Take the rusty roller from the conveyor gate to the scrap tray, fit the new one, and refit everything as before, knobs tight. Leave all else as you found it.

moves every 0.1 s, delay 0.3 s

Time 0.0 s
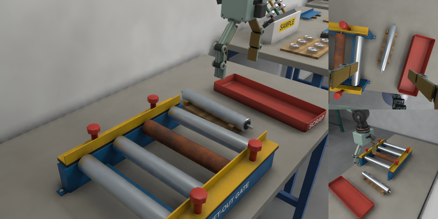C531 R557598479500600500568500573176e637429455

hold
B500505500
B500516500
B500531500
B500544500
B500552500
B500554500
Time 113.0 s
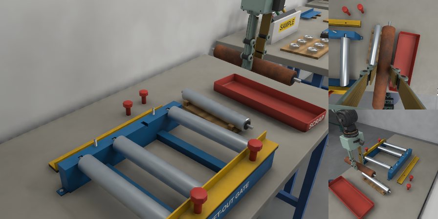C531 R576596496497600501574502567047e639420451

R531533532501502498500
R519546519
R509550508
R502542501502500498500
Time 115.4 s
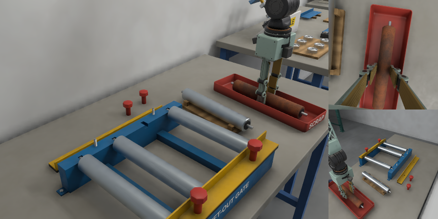C531 R599643519501600500577499564054e627448488

hold
hold
hold
hold
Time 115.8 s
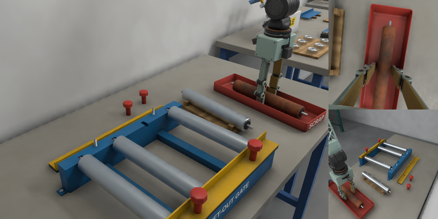C531 R599643519500600500577500564064e627448488

R500486500
R499470500
R497451497
R490444494
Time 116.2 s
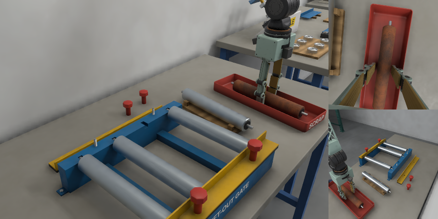C531 R599643519501600500577500564064e627448488

R478446484
R465456476
R453474469
R448487464
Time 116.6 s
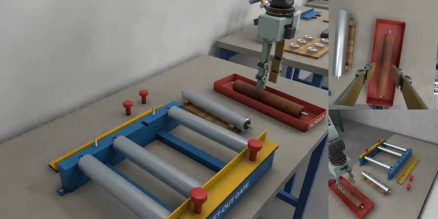C531 R596622517500600501577500564064e634436478

R444497462
R444500462499501501503
R444501462
R445502461498500501504
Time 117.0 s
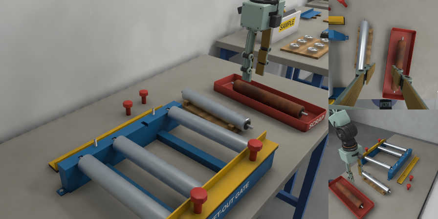C531 R577612504501600501577498564064e630430463

R445501462
R448501464
R459502471
R471502480
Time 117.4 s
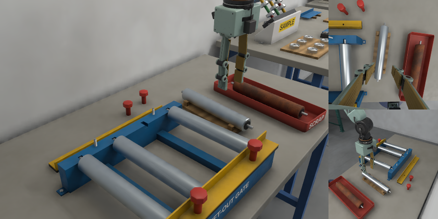C531 R553612488502600501578498563068e617434453

R485501490
hold
R499501499
hold
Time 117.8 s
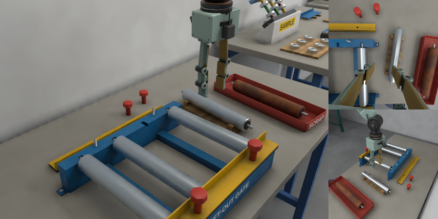C531 R538612477502600501578498563068e608438445

hold
hold
R504500510
R509502522
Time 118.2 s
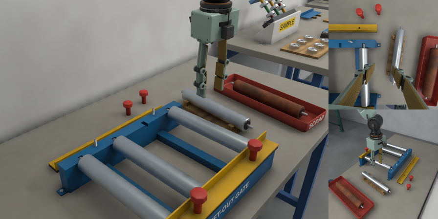C531 R537612477501600500578499563068e608439445

R514509535
R516518540
R514532536
R510543526
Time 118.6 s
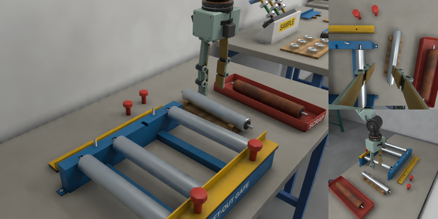C531 R540613483501600500578500563068e609439448

R505549513
R503548505
R501538500
R500526499
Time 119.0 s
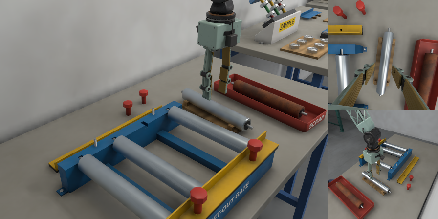C531 R545627496501600498578501563068e606446460

R500511499
hold
hold
R500500500500500501460
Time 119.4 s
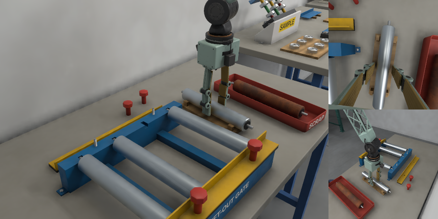C531 R546641497501600499578500563068e599457466

R500501500500500501460
R500500500500500500460
R500500500500500500460
R500500500500500500460
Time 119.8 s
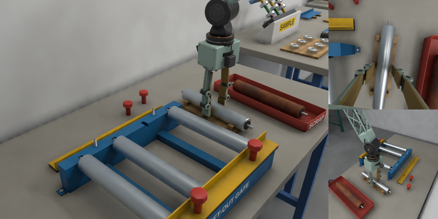C531 R545642497500600500578500563065e599457465

R500500500500500500490
R500500500501500500490
R500500500500500500490
hold
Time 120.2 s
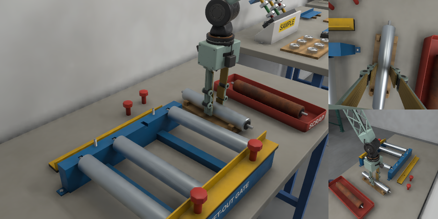C531 R545642497500600499578500563046e599457466

R500500500500500500500
hold
hold
hold
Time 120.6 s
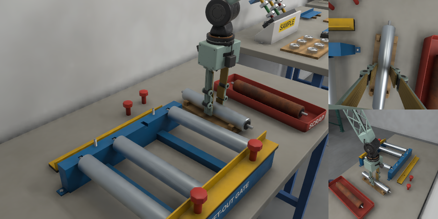C531 R545642497500600499578501563046e599457466

R500488500
R500474500
R499455499
R497443497
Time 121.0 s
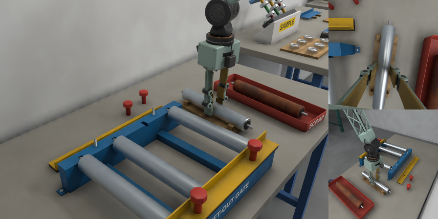C531 R546642497500600500578500563046e599457465

R494440489500499500500
R489445480501498501500
R481458467502498501500
R476471457501498501500
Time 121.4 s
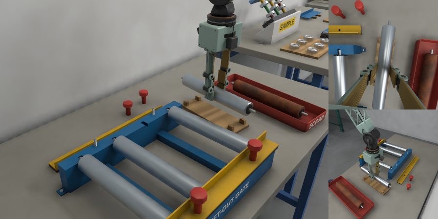C531 R545623496500600500578500563046e606447461

R472485451501497501500
R472493449501496502500
R472497447501497503500
R472498447501497502500
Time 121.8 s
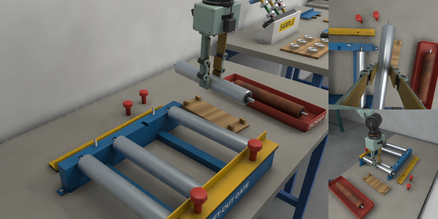C531 R537608481498600503576500565046e611436447

R471498447501497502500
R471498447500496502500
R472498447500496503500
R473500449501497503500
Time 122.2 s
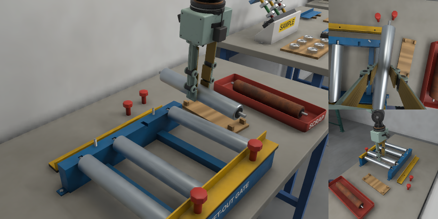C531 R525607459496600506573499569046e606436433

R477512458501498503500
R484525469500498502500
R492530485
R498523495
